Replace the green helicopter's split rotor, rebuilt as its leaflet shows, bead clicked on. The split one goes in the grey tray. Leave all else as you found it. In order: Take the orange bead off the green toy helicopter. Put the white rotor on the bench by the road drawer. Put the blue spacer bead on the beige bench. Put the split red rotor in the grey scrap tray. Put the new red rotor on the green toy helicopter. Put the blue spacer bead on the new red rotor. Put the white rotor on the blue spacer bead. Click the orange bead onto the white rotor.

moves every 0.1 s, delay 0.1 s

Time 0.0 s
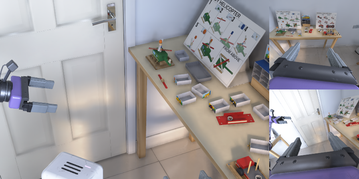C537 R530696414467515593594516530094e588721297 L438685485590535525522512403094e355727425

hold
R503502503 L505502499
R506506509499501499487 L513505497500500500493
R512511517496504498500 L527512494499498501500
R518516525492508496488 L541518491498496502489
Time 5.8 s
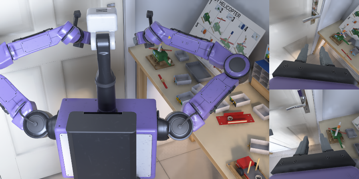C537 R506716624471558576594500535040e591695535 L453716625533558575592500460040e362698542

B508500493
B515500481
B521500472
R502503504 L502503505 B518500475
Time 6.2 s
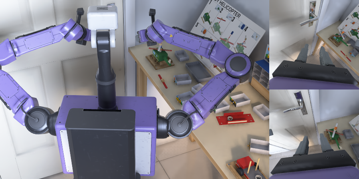C537 R511715627474557578595500532040e592695537 L457715630535557574590500457040e364698550

hold
R499497496 L499497496
hold
hold
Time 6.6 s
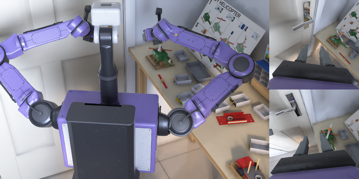C537 R516715629477558578596500528040e595695536 L463715635538557573589500454040e367698560

R501502503500500500500
hold
hold
hold
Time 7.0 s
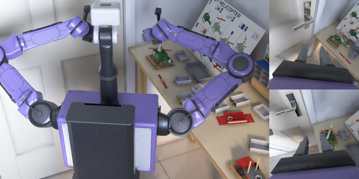C537 R516715630477557578596500529040e595695536 L462715635537557573589500454040e367698559

hold
hold
hold
hold
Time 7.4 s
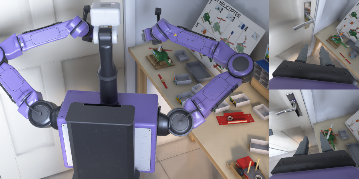C537 R516715630477557578596500529040e595695536 L462715635537557573589500454040e367698559

R505504501 L507501502
R512510503 L515503507500502500500
R524519505499498500500 L529506515500505500500
R535527507497497499500 L539508523500509500500
R542534508496495499500 L544509528500515500500
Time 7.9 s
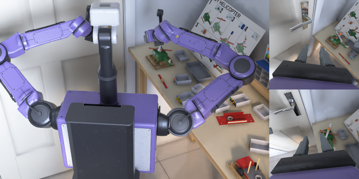C537 R519718631476557578596500529040e597698535 L467716637539557572588500452040e370697562

R544536510496495499500 L543509531500519500500
R540535510496495499500 L539509530500521499500
R534531510497497499500 L537508527501521499500
R524524508498498499500 L536507524501521499500
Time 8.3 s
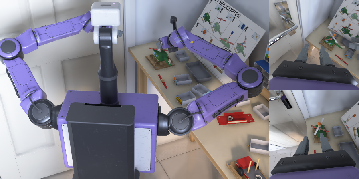C537 R534730634472561574594500535040e604708530 L482719647552558562576500436040e381699572

R514516506 L537507520501522499500
R506509504 L539507515500522499500
R502504502 L542508510500522499500
L547508504500521499500
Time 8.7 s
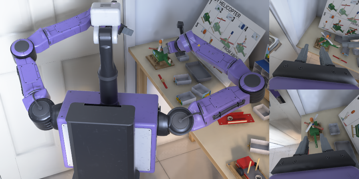C537 R541737636472563572593500537040e606711529 L495722654567558547557500418040e391705581

L552508499500521499500
L552508496501517499500
L548507496501512499500
L536506498501507499500
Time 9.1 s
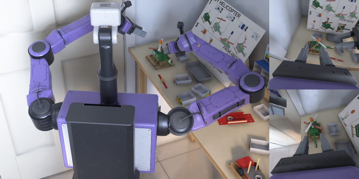C537 R541737636472563572593500536040e606712529 L513725655576558529535500406040e407711588

L523503501
L511502502500501500500
L505501501
L502500500
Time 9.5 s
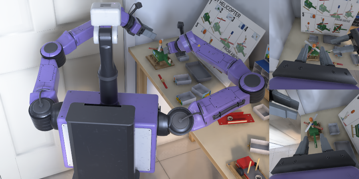C537 R541737636472563572593500536040e606712529 L523727655578557524529500404040e417713589

hold
hold
hold
R499503502 L505504502
R498508505 L512510503500500499500
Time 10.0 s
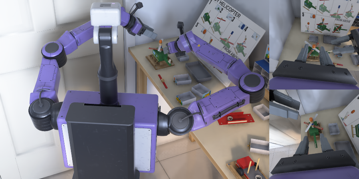C537 R541737636472563572593500536040e606712529 L523727655578557524529500404040e417713589

R495519511 L522518505501500498500
R492529518500499500490 L527523506501500497500
R490535521 L524520506501500497500
R490534520 L517515505
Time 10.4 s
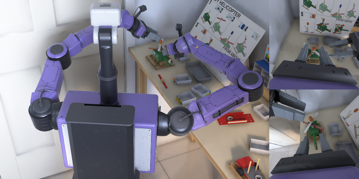C537 R539743640472563572593500537030e604711532 L530732656579556524529500404040e423717590

R493527514 L509507503
R496517508 L504503501
R498509503
R499504501
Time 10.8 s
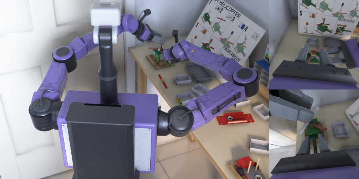C537 R537753645471563572593500537030e602712538 L534736658580554524529500404040e428719590

L500500500
hold
hold
R500500500500500500470 L500500499500500500460
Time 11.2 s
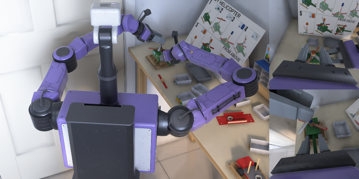C537 R536754646471563572593500537030e602712539 L534736658580554524529500404040e428719590

hold
hold
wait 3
R500501500499500500500 L500498500
R500503500 L500497500
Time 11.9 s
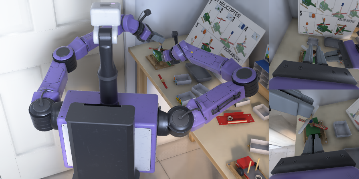C537 R536754646471563572593500537009e602712539 L534736657580554524529500404014e427719590

R500504500 L500495500
R500506499498500499500 L500493500
R500507499 L499493501
R500508499 L499494501
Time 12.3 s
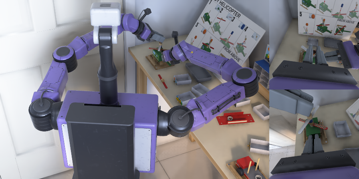C537 R536754646471563572593500537009e602713539 L534734657580554524529500404014e428719590

L500494501
L501494501
L501494501
L500495501
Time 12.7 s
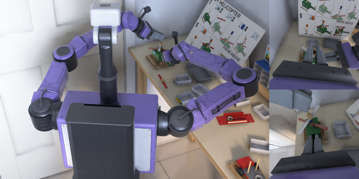C537 R536754646471562573593500537009e602713539 L534732657580554524529500404014e429718589

R500506500495500498500 L500496501
R500503501494500498500
R500502501 L500499500
R500500500499500500500
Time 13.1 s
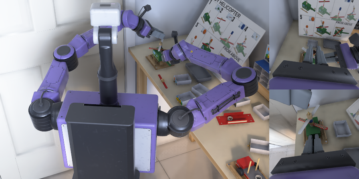C537 R536754646472565571593500538009e601712539 L534730657580554524529500404014e429717589

hold
R500500500
hold
hold
R500500500500501500521
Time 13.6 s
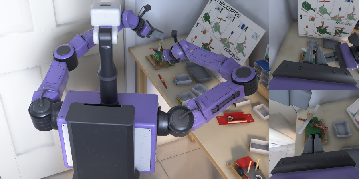C537 R536754646472565570593500538009e601712539 L534730657580554524529500404014e429717589

hold
R500500500500500500500
L500500500
hold
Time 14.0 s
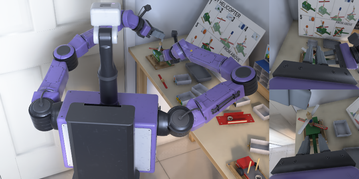C537 R536754646472565570593500537030e601712539 L534730657580554524529500404014e429717589

hold
R502495496 L497495501
R503489491 L491490503500498500500
R506477484 L480481508500495500500
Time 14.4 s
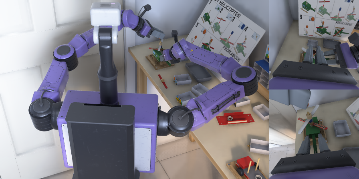C537 R537754645472565570593500537030e601712539 L534730658580554524529500404014e429717589

R506466482 L470476512500491500500
R503461490499500500500 L461472515500486500500
R497462504499500499510 L458471517500484500500
R489470524498500499500 L459474516500485500500
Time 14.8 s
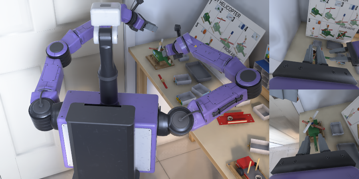C537 R539742640472565570593500537030e603710534 L523721662577554534541500409014e422712589

R484479538 L464478515500488500500
R482493543 L474484511
R484504540 L483489508
R488509529500500500500 L492494504500499500500
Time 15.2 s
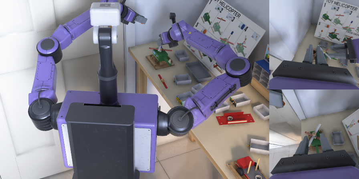C537 R533736653472567569593500537040e596704543 L511714667572554544552500415014e414707587

R493509518 L497497501
R497506509
R499504504
hold
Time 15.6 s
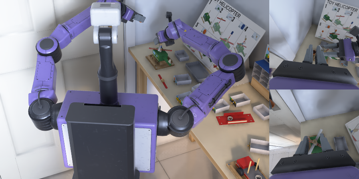C537 R531739659472567568593500537040e591704550 L510713668571554544553500415014e413706587

hold
R500500500
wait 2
R500500500500500500460
hold
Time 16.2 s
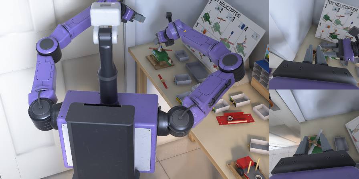C537 R531739660472567569593500537040e591704550 L510713668571554544553500415014e413706587

hold
hold
hold
hold
R500495500
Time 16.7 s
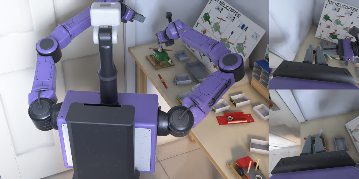C537 R531739660472567569593500537014e591704551 L510713668571554544553500415014e413706587

R500489500
R500480500
R500474500
R503474505500499500500
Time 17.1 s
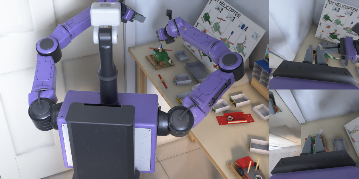C537 R531735660472567569593500537014e590703550 L510713668571554544553500415014e413706587

R507480512500497500500
R513498523500493500500
R518516532500489500500
R521533536501485500500
